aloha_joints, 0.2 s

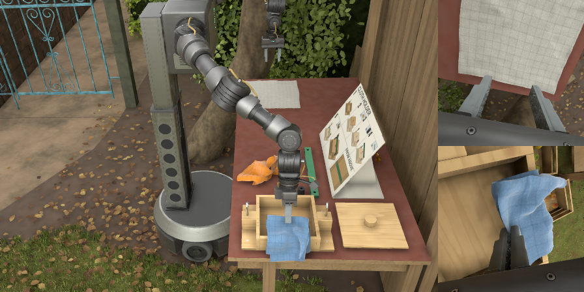R joints 83 64 -120 53 -56 0 -96, 448 -763 890, 1 -31 -95, 3 -95 31, 3. L joints 101 44 -121 129 -67 -8 83, 397 294 972, 0 0 -100, -100 -3 0, 54. Torso joints 824. Base. Camera 373 -1808 1968, -11 80 -59, 99 10 -5
[1.769, 0.770, -2.107, 2.258, -1.171, -0.135, 1.452, 0.49, 1.442, 1.115, -2.096, 0.919, -0.970, 0.008, -1.678, 0.02, 0.824, 0.000, 0.000, 0.000]

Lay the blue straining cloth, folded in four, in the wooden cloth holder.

[1.769, 0.770, -2.107, 2.259, -1.171, -0.136, 1.452, 0.49, 1.405, 1.113, -2.081, 0.944, -0.943, 0.006, -1.648, 0.05, 0.824, 0.000, 0.000, 0.000]
